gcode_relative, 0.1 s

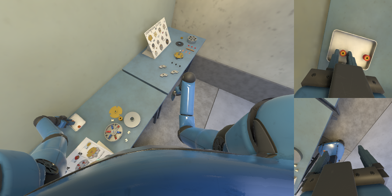R 475 -324 179, 0 0 -100, 0 -100 0, 94. L 479 560 20, 27 -22 -94, -64 -77 0, 28. Base. Camera 97 -11 895, 50 -8 -86, -17 -99 0

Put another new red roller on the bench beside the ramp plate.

T2 G91 G1 X0.1 Y-0.3 Z0.3 A0.0 B0.0 C0.0 S8.7
